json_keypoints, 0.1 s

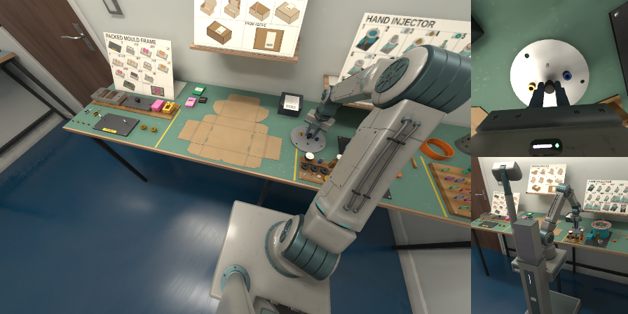R 579 -59 32, 0 1 -100, -42 -91 -1, 21. Base. Camera -9 168 634, 51 14 -85, 26 -97 0
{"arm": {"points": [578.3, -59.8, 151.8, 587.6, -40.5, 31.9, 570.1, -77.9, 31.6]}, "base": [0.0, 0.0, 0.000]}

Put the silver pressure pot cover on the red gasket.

{"arm": {"points": [578.4, -59.8, 165.7, 585.8, -44.4, 45.8, 572.0, -73.9, 45.6]}, "base": [0.1, 0.0, 0.000]}
